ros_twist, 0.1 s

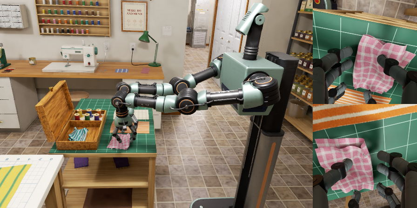R 646 -47 908, -11 15 -98, -98 16 13, 39, tips 0 -29 146, 12 28 146, -12 28 147. L 654 43 905, -9 -8 -99, 99 10 -10, 40, tips 0 29 146, 12 -28 147, -12 -28 146. Base. Camera 596 1143 1582, -8 -92 -40, -100 7 3

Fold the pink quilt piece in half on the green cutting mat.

right_twist: {linear: {x: -0.007, y: -0.005, z: -0.015}, angular: {x: -0.09, y: -0.08, z: 0.09}}
right_gripper: {position: 0.040}
right_thumb: {thumb_x: 0.000, thumb_y: 0.000, thumb_z: 0.000}
right_index: {index_x: 0.000, index_y: 0.000, index_z: 0.000}
right_middle: {middle_x: 0.000, middle_y: 0.000, middle_z: 0.000}
left_twist: {linear: {x: -0.009, y: 0.002, z: -0.018}, angular: {x: 0.04, y: -0.08, z: -0.04}}
left_gripper: {position: 0.040}
left_thumb: {thumb_x: 0.000, thumb_y: 0.000, thumb_z: 0.000}
left_index: {index_x: 0.000, index_y: 0.000, index_z: 0.000}
left_middle: {middle_x: 0.000, middle_y: 0.000, middle_z: 0.000}
cmd_vel: {linear: {x: 0.000, y: 0.000}, angular: {z: 0.00}}
